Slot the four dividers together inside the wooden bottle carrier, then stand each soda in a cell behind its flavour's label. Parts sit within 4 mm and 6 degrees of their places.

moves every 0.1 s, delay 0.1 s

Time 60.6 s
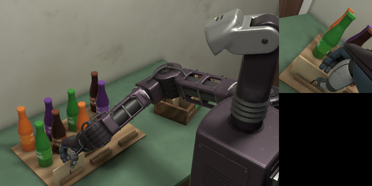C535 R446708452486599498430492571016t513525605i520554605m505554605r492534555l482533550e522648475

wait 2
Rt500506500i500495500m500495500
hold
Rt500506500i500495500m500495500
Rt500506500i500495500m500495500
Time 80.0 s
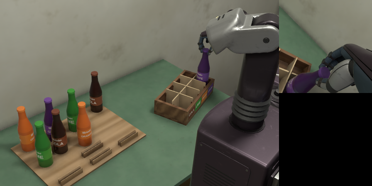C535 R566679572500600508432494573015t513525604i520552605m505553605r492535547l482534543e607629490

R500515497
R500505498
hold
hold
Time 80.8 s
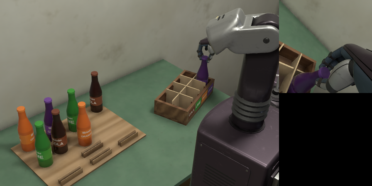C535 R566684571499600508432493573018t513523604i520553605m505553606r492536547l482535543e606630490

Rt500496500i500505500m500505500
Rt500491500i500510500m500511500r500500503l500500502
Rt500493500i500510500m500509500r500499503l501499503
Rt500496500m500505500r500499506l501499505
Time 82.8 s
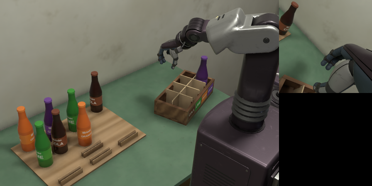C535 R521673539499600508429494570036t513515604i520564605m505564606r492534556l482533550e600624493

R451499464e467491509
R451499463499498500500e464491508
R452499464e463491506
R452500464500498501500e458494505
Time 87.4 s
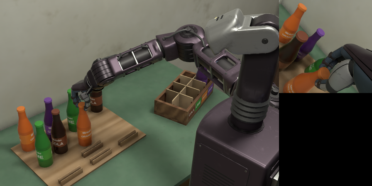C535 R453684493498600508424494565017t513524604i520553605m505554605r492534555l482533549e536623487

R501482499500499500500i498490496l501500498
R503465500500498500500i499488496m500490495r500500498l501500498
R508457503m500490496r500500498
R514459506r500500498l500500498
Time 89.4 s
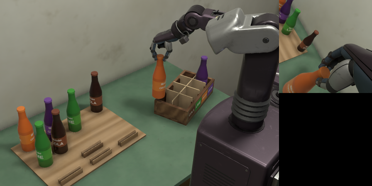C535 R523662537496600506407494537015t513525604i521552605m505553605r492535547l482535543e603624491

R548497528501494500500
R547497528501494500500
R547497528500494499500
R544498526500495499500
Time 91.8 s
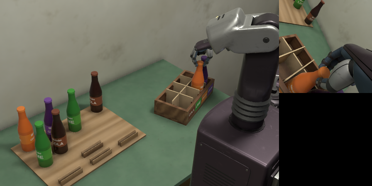C535 R559683558495600506403494523015t513525604i520552605m505553605r492536547l482535543e606632490

hold
hold
hold
R500499498t502516495i498491498m500492497
Rt501505499i499497499m500497499
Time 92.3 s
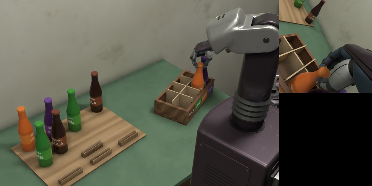C535 R559684558495600506403494523016t513525604i520553605m505553605r492536547l482535543e606632490

Rt500499500i500501500m500501500
Rt500497500i500503500m500503500
Rt500495500i500505500m500505500
Rt500491500i500509500m500510500r500500501l500499503
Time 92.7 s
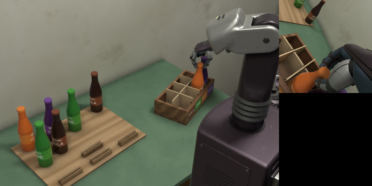C535 R559684558495600506403494523022t513522604i520556606m505557605r492536547l482535543e606632490

Rt500493500i500510499m500510499r500498505
Rt500496500i500506500m500508499r500499504l501498505
Ri500501500m500501500l500499502
Rm500498500r500498503l500500501
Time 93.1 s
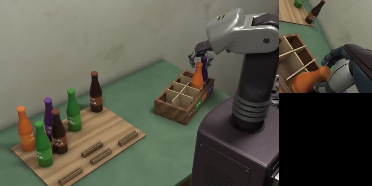C535 R559684558495600506403494523038t513515605i520565605m505566605r492535551l482533547e606632490

R499497499r500498503l500500501
R499489499m500498500
R500480499500501500500r500500501
R501477501500507500500r500501501l501500503
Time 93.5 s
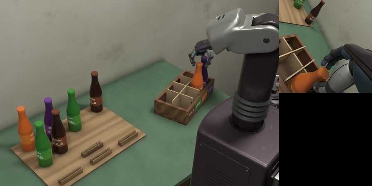C535 R559679558495600506403494525036t513515605i520563605m505563605r492533554l482533548e606631490

R502479503500513500500r500501501
R505484506500517500500l500500502
R507489509500518500500
R509493511500519500500
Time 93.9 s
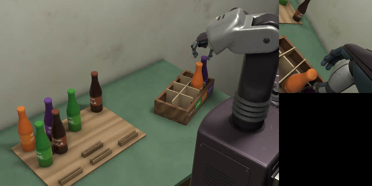C535 R561673561496600507410494544036t513515605i520563605m505563605r492534555l482533550e610629489

R509496512500519500500
R509498513500519500500
R509499513501518500500
R508499511501514500500
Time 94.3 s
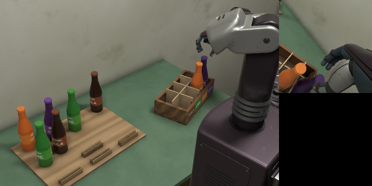C535 R565672567498600508425494566036t513515605i520563605m505563605r492534555l482533550e610629488

R506499508500510500500
R503499504500505500500
hold
hold
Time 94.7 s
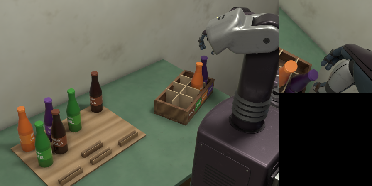C535 R567672569499600508431493572036t513515605i520563605m505563605r492534555l482533550e610629489

hold
R496510502500500499500
R493521505
R493528504
R497526501
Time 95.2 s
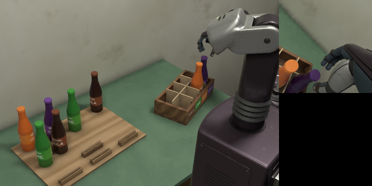C535 R566678571499600507431494572036t513515605i520563605m505563605r492534555l482533550e606631490

R500515499
R500505498
hold
hold
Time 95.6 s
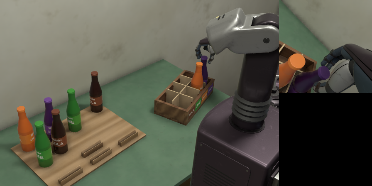C535 R565684571499600508431494572036t513515605i520563605m505563605r492534555l482533550e606632491

hold
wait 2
R499498499
hold
hold
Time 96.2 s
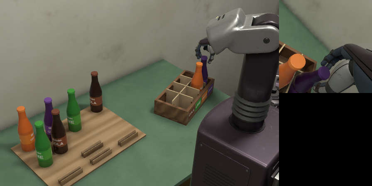C535 R565683571499600508431494572036t513515605i520563605m505563605r492534555l482533550e606632491

hold
R499499498t500505500i500495500m500496500
hold
Rt500505500i500495500m500496500
Rt500505500i500495500m500496500
Rt500504500i500495500m500496500
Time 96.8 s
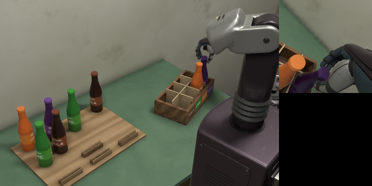C535 R565683571499600508431494572026t513520605i520558605m505559605r492534555l482533550e606632491

Rt500504500i500495500m500496500
Rt500504500i500494500m500495500
Rt500501500i500499500m501500500
Rt500509497i499496498m500497498r500500499l500500499
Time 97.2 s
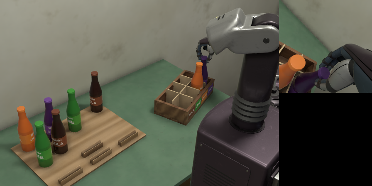C535 R565683571499600508431494572019t513523605i521554606m505555605r492534555l482533550e606632491

Rt501518494i498492497m500494497r500500498l501500498
Rt502522492i498489496m499490496r500500497
Rl501500498
R499494498i498488496m500490496r500500498l500500498
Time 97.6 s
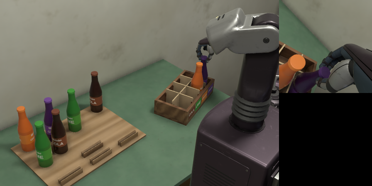C535 R565684571499600508431494572016t513526604i520554605m505555605r492534553l483533548e606632491

R500486498m500490496r500500498l500500498
R500476498r500500498l500500498
R499467498
R499462498r500500498l500501498
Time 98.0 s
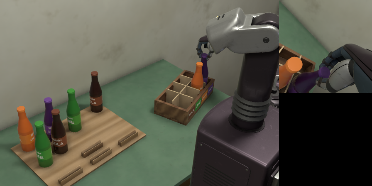C535 R565678571499600508431494572016t513525604i520553605m505554605r492533551l482533546e607630490

R500462498
R500466498
R500472498r500501498l500501498
R499480498
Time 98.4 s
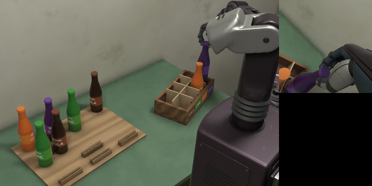C535 R565665571499600508431494572016t513525604i520553605m505554605r492533549l482534544e606627490

hold
hold
Rr499501500
hold
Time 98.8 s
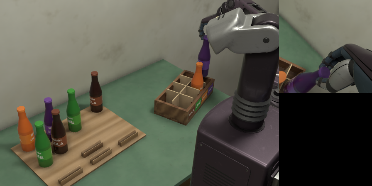C535 R565661571499600508431494572016t513525604i520553605m505554605r492534547l482535543e606626490

hold
R501502497
R502506497
R503510498r500501499
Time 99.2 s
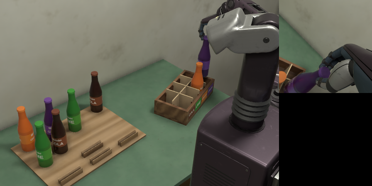C535 R565663571499600508431494572016t513525604i520553605m505554605r491535547l482535543e606627490

R503513498
R503521498
R502528497
R501532497
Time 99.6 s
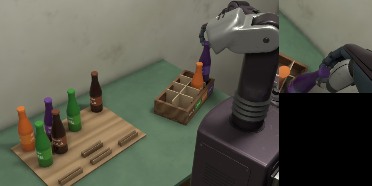C535 R566670571500600507431494572016t513525604i520553605m505554605r491536547l482535543e607629490

R500531498
R500523498
R500514498e498501501
R500506498
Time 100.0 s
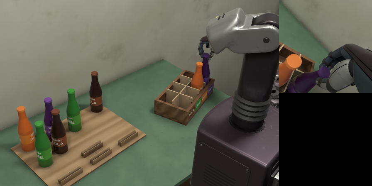C535 R567683571499600508431494572016t513525604i520553605m505554605r492536547l482535543e607632490

hold
R500498497
hold
hold
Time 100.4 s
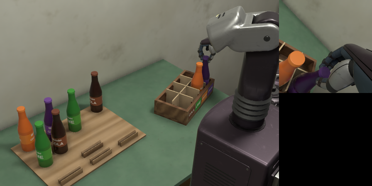C535 R567684571499600508431494572016t513525604i520553605m505554605r492536547l482535543e607632490

R499499498t501510497i499494498m500495498
Rt500499500i500499500m500499500
Rt500498500i500502500m500502500
Rt500497500i500505500m500504500
Rt500493500i500509500m500509500r500500501l500500501
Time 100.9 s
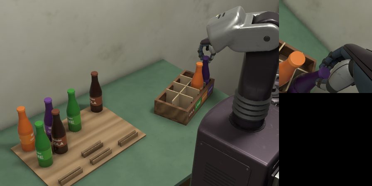C535 R567684571499600508431494572020t512523604i520554605m505556605r492536547l482535543e607632490

Rt500492500i500509500m500510500r500497503l501498502
Rt500494500i500505500m500508500r500498505l500498504
Rm500502500r500499503l500499503
R500493499m500498500r500500502l500500502
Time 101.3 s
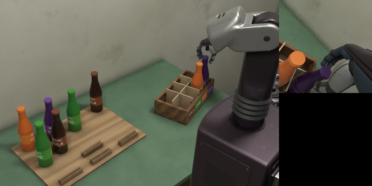C535 R567684571499600508431494572037t512516604i520563605m505566605r492534551l482533546e607632490

R500482499r500501503l500501503
R491474494
R475473486500499500500r500501503
R460479479500498500500r500500502
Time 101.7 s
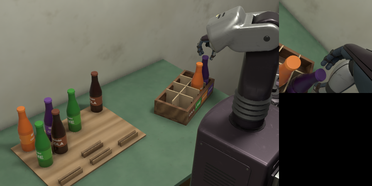C535 R564677570499600508431494572036t512515604i520563605m505564605r492535554l482534549e608630490

R450489475500498500500
R446497473500498500500r500499501l500499500
R445500472500497500500e486495505
R446500472500497500500e483495507
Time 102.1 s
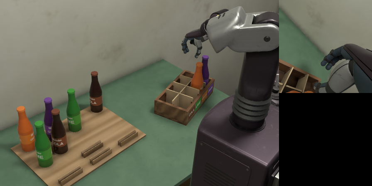C535 R544673560499600508429494570036t512515604i520563605m505564605r492534555l482533549e605628491

R445499472500497500500l501500501e478493508
R446499472500497500500l501500501
R446499472500497501500
R446500472500497501500
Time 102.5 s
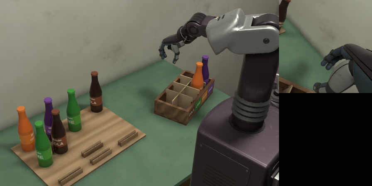C535 R522673549499600508426494567036t512515604i520563605m505564605r492534556l482533550e595626494

R446500472500497500500
R446499473500497500500
R445499472500497500500e459495505
R446500472500497500500e459493502
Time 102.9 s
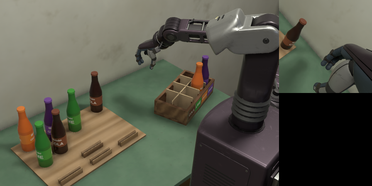C535 R500673538499600508423494564036t512515604i520563605m505564605r492534556l482533550e580624497

R446500472500497500500
R447499473500497501500
R446499472
R446499472500498501500
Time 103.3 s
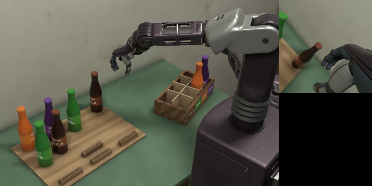C535 R478673528498600507421494561036t512515604i520563605m505564605r492534556l482533550e561623496

R446500472501497500500e450500488
R447499473501497500500e450500484
R448499473e451502480
R454499475500498500500e455504479
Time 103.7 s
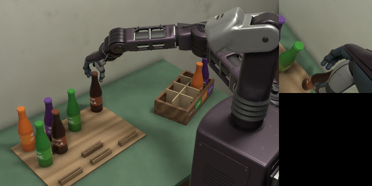C535 R456673517498600508419494558036t512515604i520563605m505564605r492534556l482533550e541623490

R464499480e465504481
R477499487500499501500e478503487
R490499494e491502494
Re498499498
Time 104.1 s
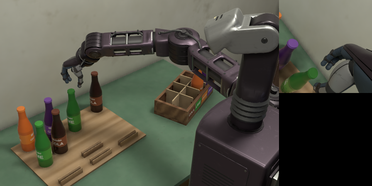C535 R443673510498600507418494557036t512515604i520563605m505564605r492534556l482533550e530625484

hold
hold
R497510501
R494521504
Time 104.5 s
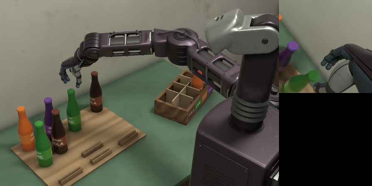C535 R443673510497600507418494557036t512515604i520563605m505564605r492534556l482533550e530625484

R494528504
R497525501
R500516499
hold
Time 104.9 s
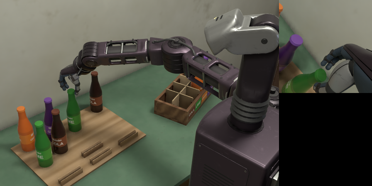C535 R441684512498600507418494557036t512515604i520563605m505564605r492534556l482533550e527631482

hold
hold
hold
Rt500505500i500495500m500496500
hold
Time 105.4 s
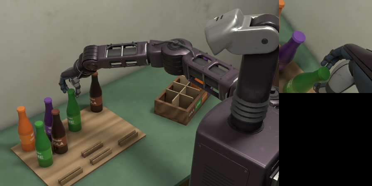C535 R441684512497600507418494557034t512516604i520562605m505563605r492534556l482533550e527632482

Rm500496500
Rt500504500i500495500m500496500
Rm500496500
Rt500503500i500495500m500496500
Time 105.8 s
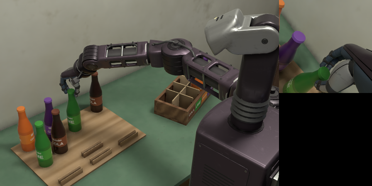C535 R441684512497600507418494557023t512521604i520556605m505557605r492534556l482533550e527632482

Rt500504500i500495500m500496500
Ri500497500m500496500
Rt500499500i499500500m500496500
Rt500501500i499498500m501500500
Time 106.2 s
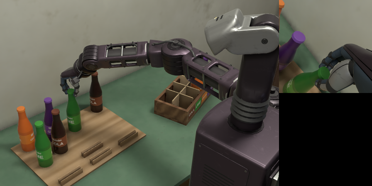C535 R441684512497600507418494557019t512522605i520554606m505554605r492534556l482533550e527631482

Rt501510498i499494499m500497499r500500499l500500499
Rt502519495i499490497m500494497r500500497l500500498
Rt503523492i498487496m499490496
Rt502521492i498487495l501500498
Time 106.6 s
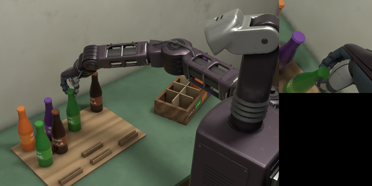C535 R441684512497600507418494557016t512525604i520553606m506553605r492534553l482533548e527632482

R501490499501499500500t502522492i498486495m499489496r500500498l501500498
R502473499501498500500r500500498
R506459500r500500498l500500498
R512456501
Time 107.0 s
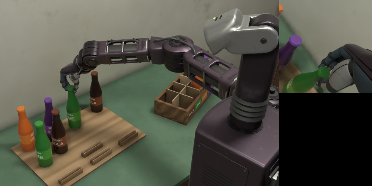C535 R442676512497600508417493555015t512525604i521552606m505552605r492533551l483533546e529627483

R521463503500499500500t504522492r500500498l500500498e521479512
R530470507500497500500e531481516
R539478511500495500500e540486519
R545484513500494500500r500501498l500501499e546492519
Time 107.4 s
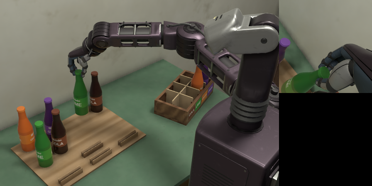C535 R453664516497600508415493552015t512524604i521552606m505552605r492533549l482533544e542620490

R550489514499494500500e551495517
R553493514500494499500
R554496514500493499500
R554497515500493500500
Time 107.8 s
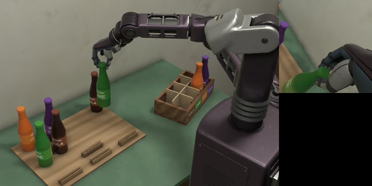C535 R474662522497600508411493544015t512524604i521552606m505552605r492534548l482534544e563619496

R555498515499493500500r499501499l500501499
R555499515499493500500
R555498515500493499500
R554498515500494499500
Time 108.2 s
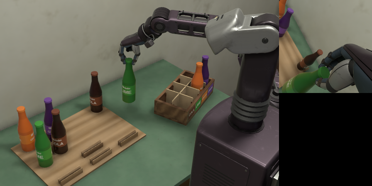C535 R497662529496600507407493535015t512524604i521552606m505552605r491535547l482535543e583623496

R554497515500494500500e542505492
R555498515500493500500e538504491
R556497516500493500500
R555498515500494499500
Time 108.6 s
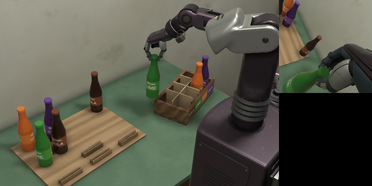C535 R519662536495600506404493527015t513524604i521552606m505552605r491535547l482535543e599625493

R554498515500494499500
R553498515500494500500
R548497514500495500500
R541498511500496500500
